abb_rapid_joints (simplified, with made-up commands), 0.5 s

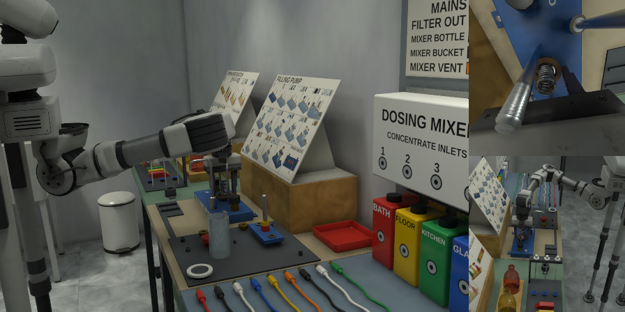R joints 31 104 -93 107 -78 83 -15, 687 186 49, 0 0 -100, -100 1 0, 57. Torso joints 550. Base. Camera 315 -1135 485, 29 93 -23, 95 -31 -5
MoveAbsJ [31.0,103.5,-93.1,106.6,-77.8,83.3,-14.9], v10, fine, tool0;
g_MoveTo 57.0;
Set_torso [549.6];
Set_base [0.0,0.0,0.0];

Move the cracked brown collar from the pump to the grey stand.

MoveAbsJ [31.5,110.8,-83.7,101.8,-68.3,91.7,-17.7], v300, fine, tool0;
g_MoveTo 51.2;
Set_base [-0.1,0.0,0.0];
